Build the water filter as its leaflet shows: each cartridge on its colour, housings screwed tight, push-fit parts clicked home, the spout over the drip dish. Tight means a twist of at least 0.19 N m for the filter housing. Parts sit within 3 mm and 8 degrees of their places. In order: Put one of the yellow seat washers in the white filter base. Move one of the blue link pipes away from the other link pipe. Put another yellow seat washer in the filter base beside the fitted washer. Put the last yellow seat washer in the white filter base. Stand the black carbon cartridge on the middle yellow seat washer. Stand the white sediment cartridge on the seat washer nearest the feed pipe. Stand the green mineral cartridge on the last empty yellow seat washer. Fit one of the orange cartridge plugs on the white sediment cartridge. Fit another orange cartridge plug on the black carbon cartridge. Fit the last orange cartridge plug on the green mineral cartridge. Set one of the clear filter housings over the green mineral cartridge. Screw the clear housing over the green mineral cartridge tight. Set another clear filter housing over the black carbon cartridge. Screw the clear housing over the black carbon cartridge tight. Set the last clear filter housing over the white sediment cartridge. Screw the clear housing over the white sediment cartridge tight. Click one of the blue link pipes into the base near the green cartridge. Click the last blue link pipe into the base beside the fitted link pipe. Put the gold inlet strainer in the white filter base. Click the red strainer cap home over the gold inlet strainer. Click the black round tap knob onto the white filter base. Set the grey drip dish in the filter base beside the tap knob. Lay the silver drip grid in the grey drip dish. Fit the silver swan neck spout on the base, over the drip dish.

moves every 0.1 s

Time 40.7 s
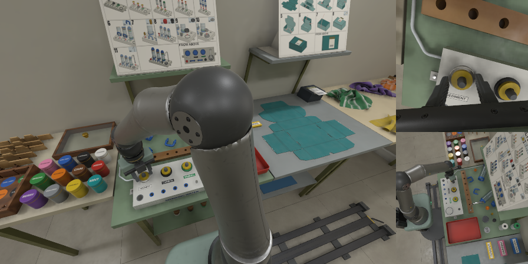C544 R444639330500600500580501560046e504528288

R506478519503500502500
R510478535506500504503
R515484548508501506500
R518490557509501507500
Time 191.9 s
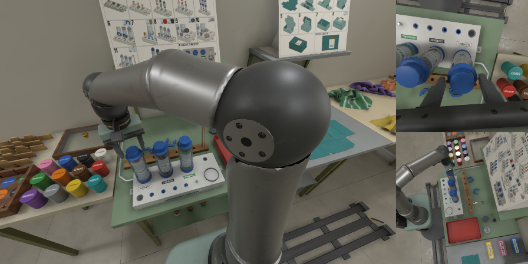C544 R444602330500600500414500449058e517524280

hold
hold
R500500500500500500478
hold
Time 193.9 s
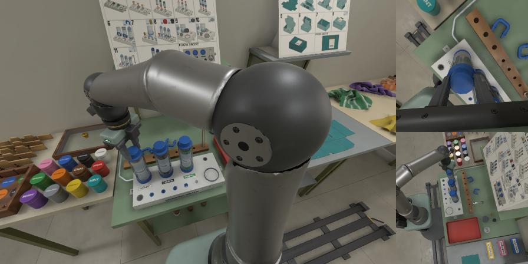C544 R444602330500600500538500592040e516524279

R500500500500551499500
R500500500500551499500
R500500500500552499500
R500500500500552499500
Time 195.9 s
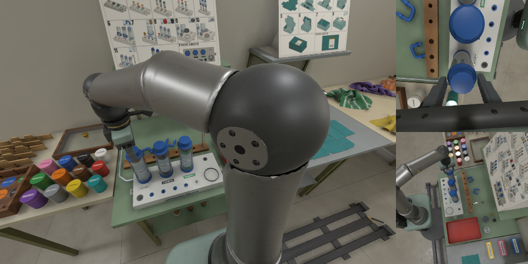C544 R444602330500600500544500410054e515524278

hold
hold
R500495500
R500489500
R501481500
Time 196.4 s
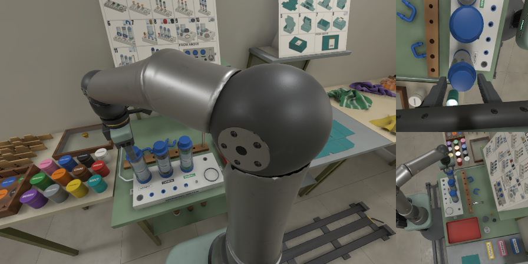C544 R444600330500600500544500410054e516523277

R500476500
R500475500
R500478500
R500487500
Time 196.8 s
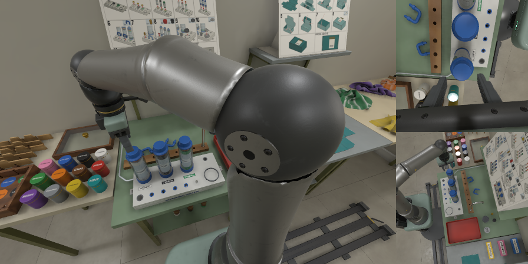C544 R444590330500600500544500410054e517523276

R500496500
hold
hold
B500496500
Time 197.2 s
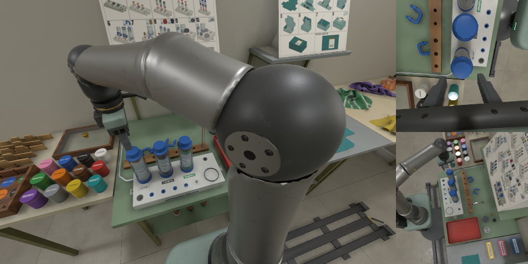C544 R444588330500600500544500410054e517523276

B500486500
B500472500
B501459500
B501449500
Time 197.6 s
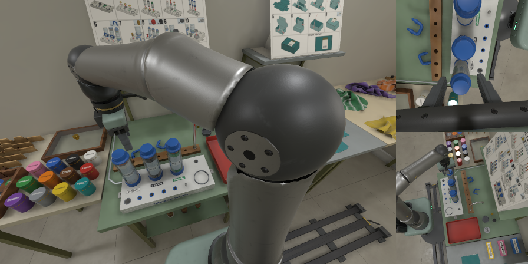C544 R444589330500600500544500410054e514523275

B500444499
B500443499
R500500501 B500446500
B500453500
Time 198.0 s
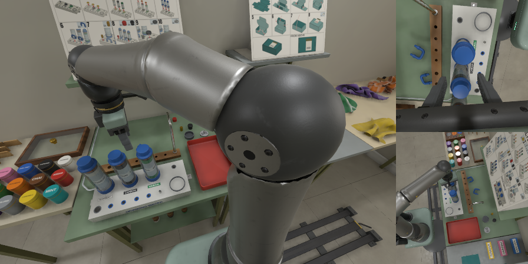C544 R444588330500600500544500410054e514523275

B500464500
B500477500
B500491500
hold
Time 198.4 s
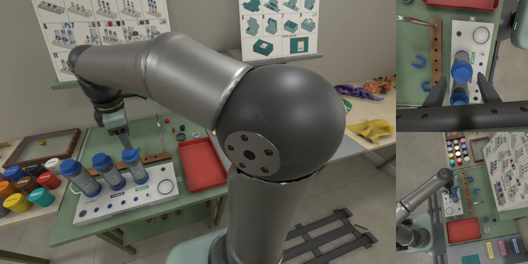C544 R444588330500600500544500410054e517523276

hold
R489503514501493500503 B500499500
R478508528503486499506
R470518538504481498500
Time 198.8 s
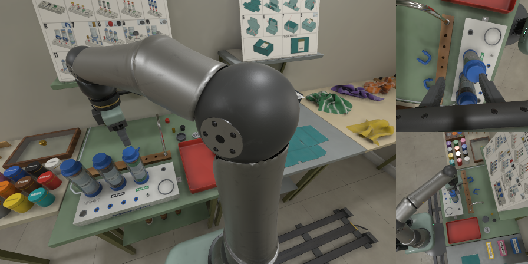C544 R438591338501600503556502417060e512525281

R468525539505478498504
R470535538505477497500
R473542534504477497503
R475547530504477497500
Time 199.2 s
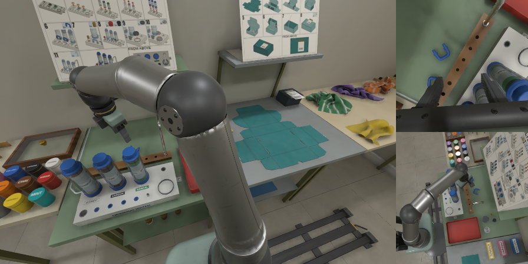C544 R425607355503599510581503442067e498532296

R478550528505477497504
R480552525505478497500
R482552523504479496500
R487545518503484497500
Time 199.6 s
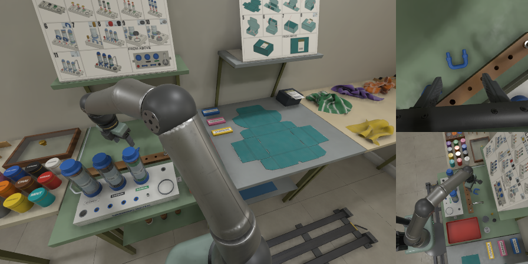C544 R417630365505598517596500471071e487543307

R493535512502490499500
R498519506
hold
hold
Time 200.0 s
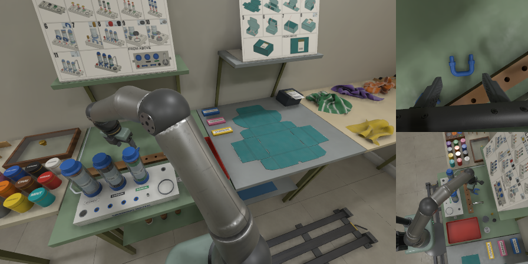C544 R415637368504598519597500477071e484546311

R500500500500500500500
R500502500
R501512502
R501524504
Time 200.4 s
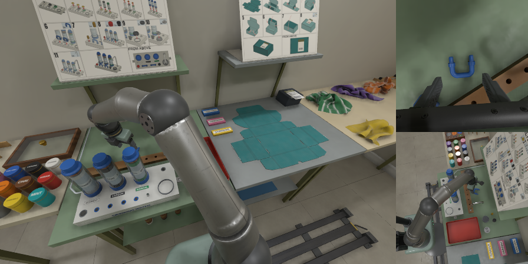C544 R416641368504598518597500477071e483547311

R501528505
R501524504
R501518503
R501511502
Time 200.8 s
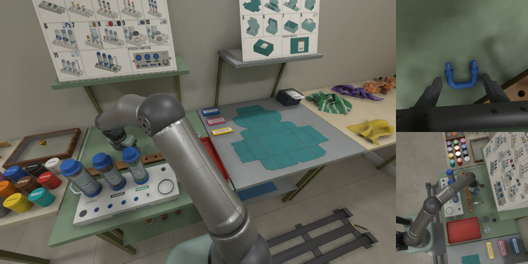C544 R416650370504598518597500477071e481551314

R501505501
hold
hold
R500501500500500500473
hold
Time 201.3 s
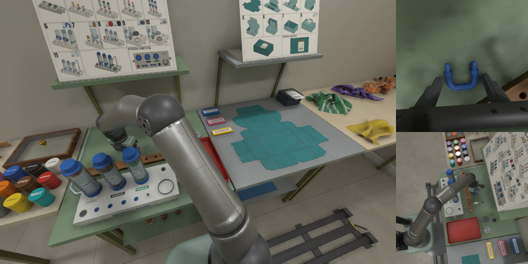C544 R416651370504598518597500477066e480551315

hold
hold
hold
hold
R499490500
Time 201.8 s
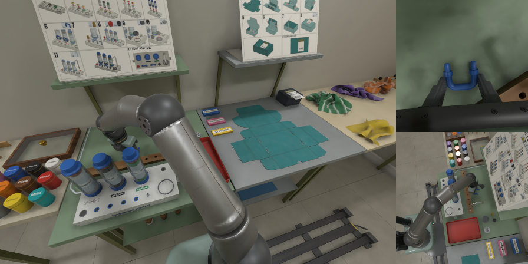C544 R416651370504598518597500477053e480551315

R498478499501499499500
R495462495503493497500
R489452491504486495500e505487486
R484452485506480492500e501489484
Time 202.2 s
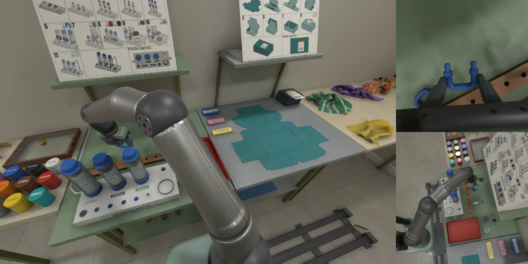C544 R413633367506597524600495492053e482547310

R480457482509474490500e496491481
R477460479510472489500
R477461480510472489500
R476462480510471489500
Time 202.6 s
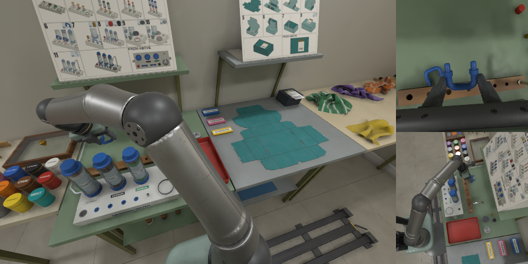C544 R403615358508591542592477532053e481543301

R476461480509471489500
R476461480509472488500
R476462480510472489500
R476462478510472490500
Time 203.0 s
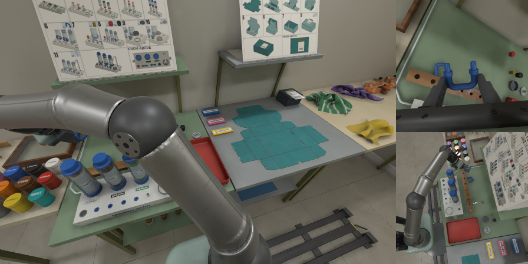C544 R392598349501582557565456563053e479541294

R477462478510471489500
R480465476509471489500
R486469473509472489500
R493473468511474486500
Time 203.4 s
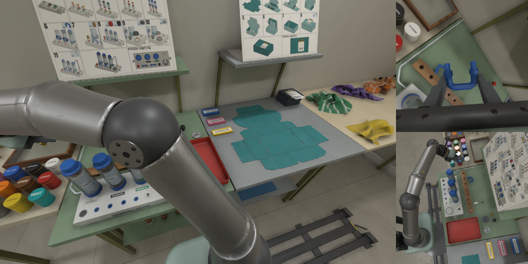C544 R385583337488574566524438575053e481538288

R500478465514477482500
R507484462515479481500
R513489462515480481500
R519496466515481480500
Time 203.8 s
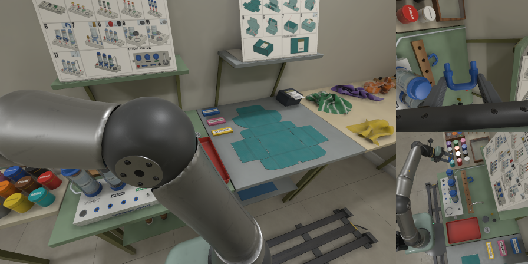C544 R389576321484561577481421559053e487532279

R523505472514482479500
R527513480514484477500
R531520486515487475500
R533526491516489475500
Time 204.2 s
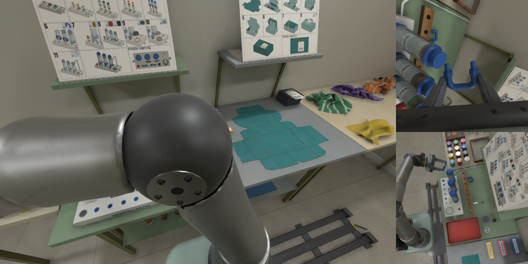C544 R401583312485548586441425531053e496528273

R535529495516489475500
R535531496515488475500
R535531496515488475500
R535532496516489475500
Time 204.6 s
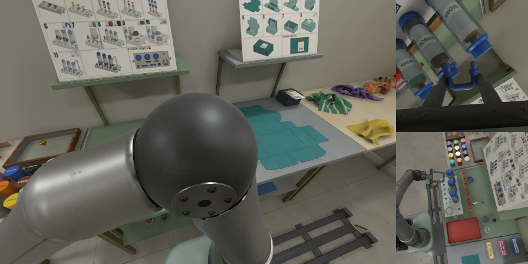C544 R417597311483531593414450501053e500526271

R535532496516489475500
R534533495516489475500
R533535495515489476500
R527544496512491479500
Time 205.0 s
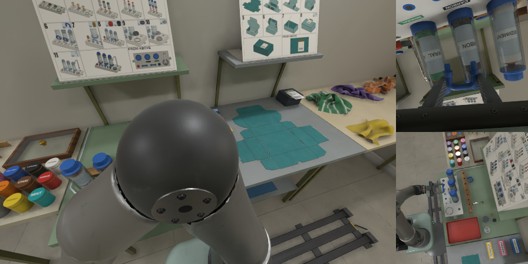C544 R432612309475516596404487477053e496528270

R521552497509493484500
R511549498506496491500e448528511
R504539499e456527510
R501522500500500499500e476516505
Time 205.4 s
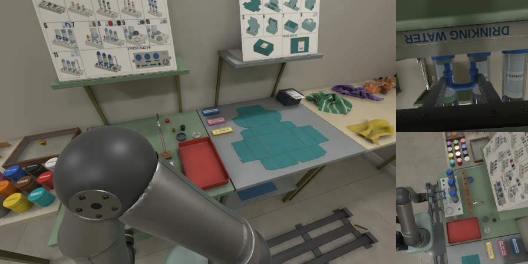C544 R437631308472512595404501471053e476538274

hold
hold
hold
R500500500
R500502500500500501500
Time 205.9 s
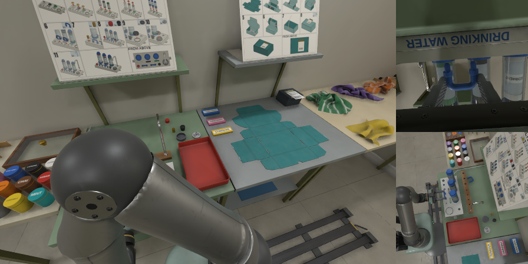C544 R436632308471512595404501471053e474540274

R500505500
R500506500
R500506500
R500505500
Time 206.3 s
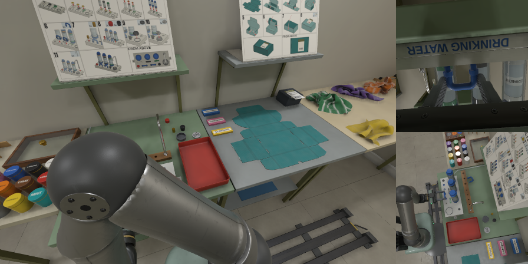C544 R436634308471512595404500471053e471542274

R500505500
R500506500
R500506500
R500505500
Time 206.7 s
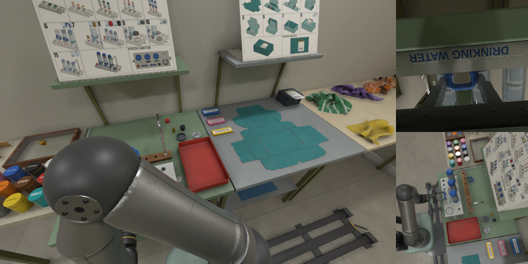C544 R437637308471512595404500471053e469544275

R500503500
hold
hold
R500505500
R500509500
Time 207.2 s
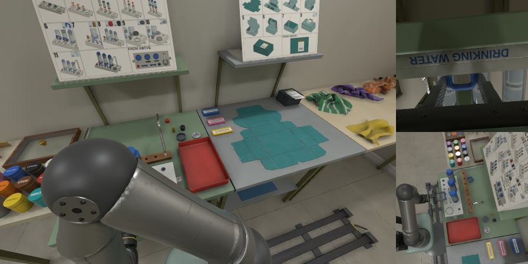C544 R436637308471511595404500471053e467545275

R500512500
R500515500
hold
R500514501
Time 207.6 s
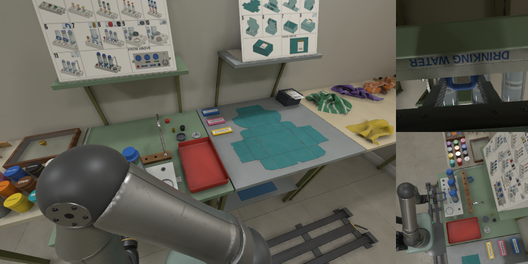C544 R436638308471507596404500471053e464547274

R500511501
R500508501
R500507501
hold
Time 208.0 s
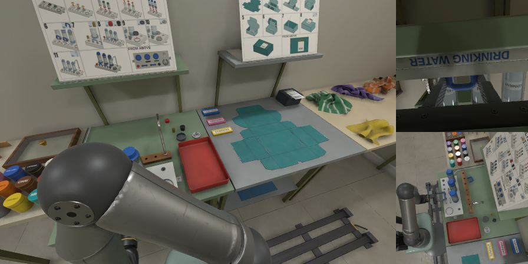C544 R436638308471508595404501471053e466546274

hold
R500503501
R500500501
R500499501
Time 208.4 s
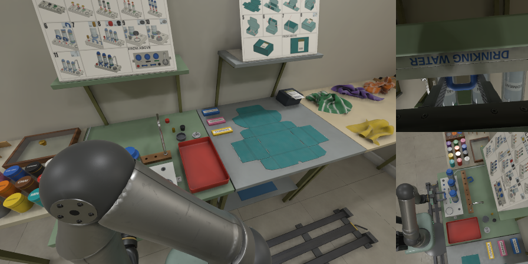C544 R437638308471511595404501471053e467545274

hold
hold
R500500500500500500500
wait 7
R500500500500500500510
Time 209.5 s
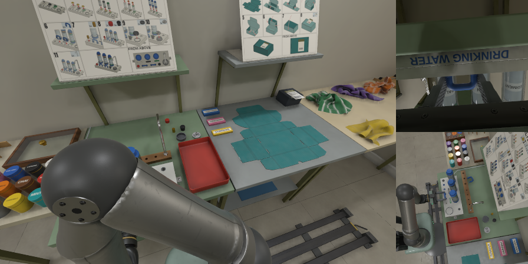C544 R437638308471512595404501471053e468544275

hold
hold
hold
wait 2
R501493496500500501500
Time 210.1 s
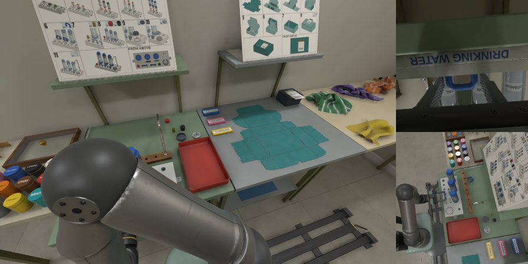C544 R437638308471512595404501471063e468544275

R502485491498501502500
R502472490494504506500
R499461494490506510500
R495457503486508515500
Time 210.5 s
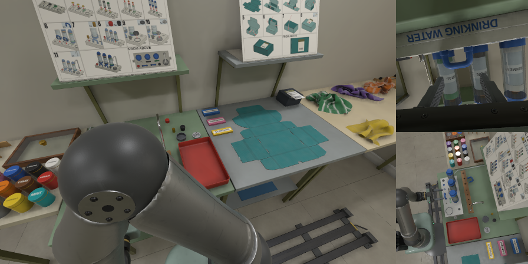C544 R437626304475518595403490476063e483534272

R489457512482511519503
R487458516480512521500
R487458516480511521500
R486458516480511521500
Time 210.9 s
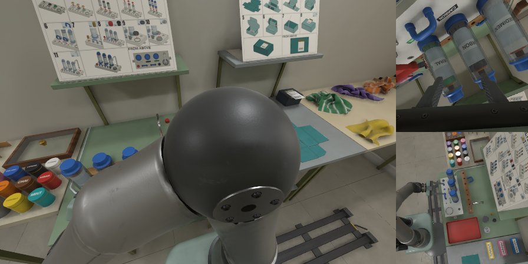C544 R432607310482539590410457501066e509524269

R485459516480512521500
R484461517480512521500
R483465519480512521500
R480472522481514520500
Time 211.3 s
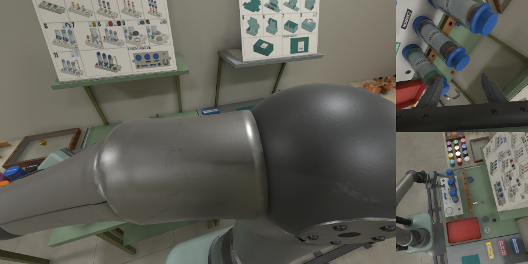C544 R425590318482560578431436533066e519522266

R477479525481516518500
R474487529481519515500
R473493532482521513503
R472501533482521513500
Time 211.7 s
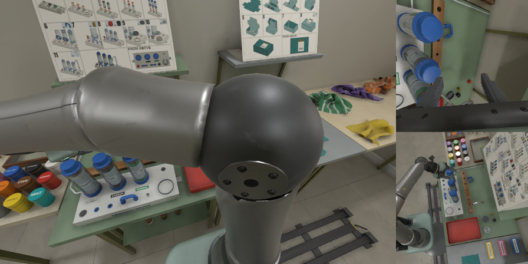C544 R413583330486577562461438568070e509524274

R472507532482522513500
R474515529483523511500
R477522526484524508500
R481530522486526505500
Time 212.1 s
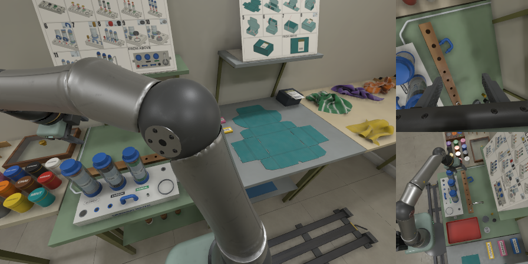C544 R402589343492589544499456590069e492532289

R483537519486527503500
R485542516486528503500
R487545516486528502500
R486546514486527502500
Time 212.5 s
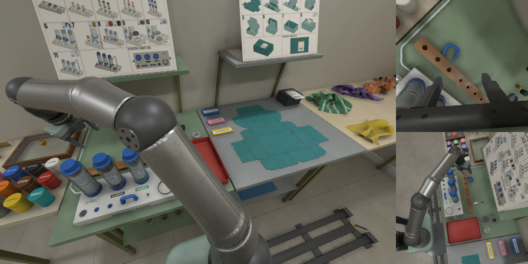C544 R395607351503597524540477589069e476546301

R485546514486527502503
R486545514486528503500
R486544514487526503500
R489540510490520502500
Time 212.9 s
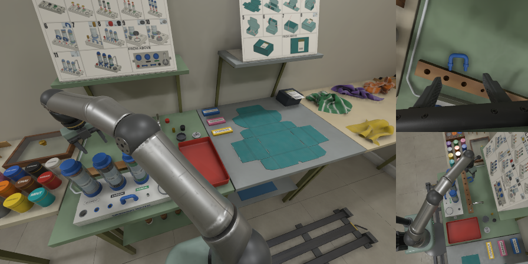C544 R389627357505600501574496567072e465565313

R493533505493513501500
R497518502
R499506501
R500500500500500500500
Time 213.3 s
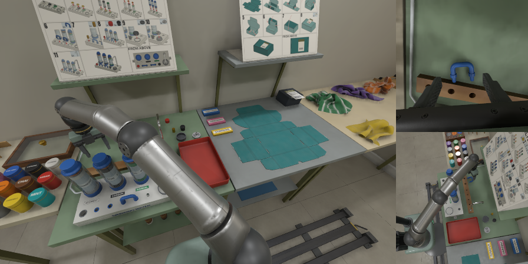C544 R387636358504600494581500558072e462572316

hold
hold
R501512499
R501524499
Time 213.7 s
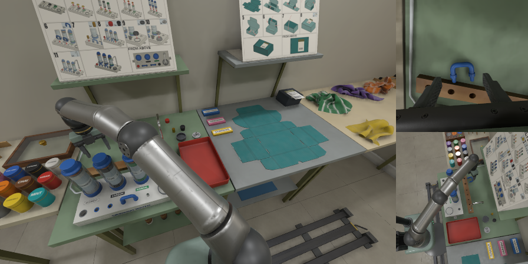C544 R387638358504600494582500558072e462572317

R501527499
R501524498
R501518499
R500511500500501501500
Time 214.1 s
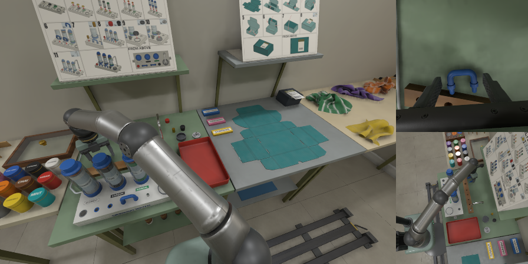C544 R387649358504600494582500558072e462573317

R500505500
hold
R500500499
R500500499500500500471
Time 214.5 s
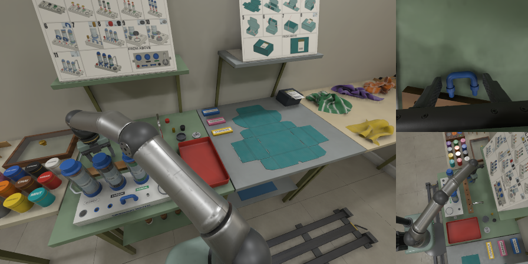C544 R387650358503600494582501557072e462573317

R500500500
hold
hold
hold
hold
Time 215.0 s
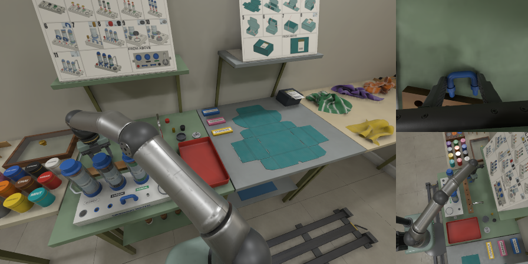C544 R387650358503600494582501557053e462573317

R500491500
R500480500501500500500
R501465498502500500500
R502453496504501501500
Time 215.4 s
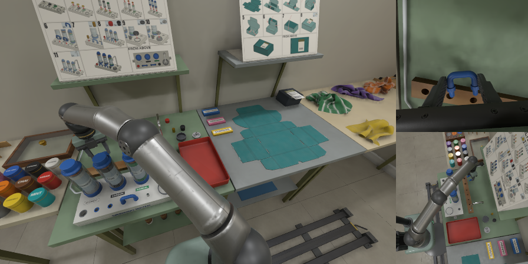C544 R388639357503600496582500557053e463569316

R503446493509502503500
R505445489514502505500
R508445485518503506500
R510445483521504507500
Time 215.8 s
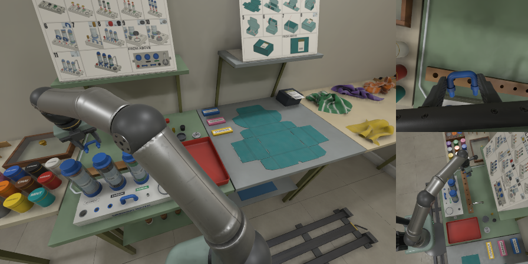C544 R390614352495598519585494553053e472550303

R510446480523504508500
R511448478524504509500
R513451474524505509500
R515455469524505510500
